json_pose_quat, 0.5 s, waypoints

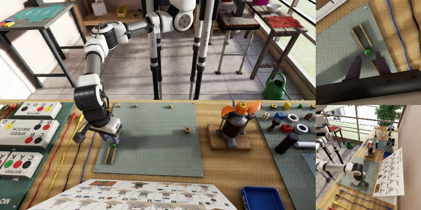R 769 -258 51, 0 0 -100, -25 -97 0, 36. Base. Camera 1071 -28 582, -67 -9 -74, -7 100 -6
{"arm": {"position": [0.769, -0.258, 0.051], "rotation": [0.001, -0.992, 0.123, 0.000], "gripper": 0.036}, "base": [0.000, 0.000, 0.000]}

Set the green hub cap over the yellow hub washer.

{"arm": {"position": [0.766, -0.258, 0.020], "rotation": [-0.002, -1.000, 0.015, 0.000]}}
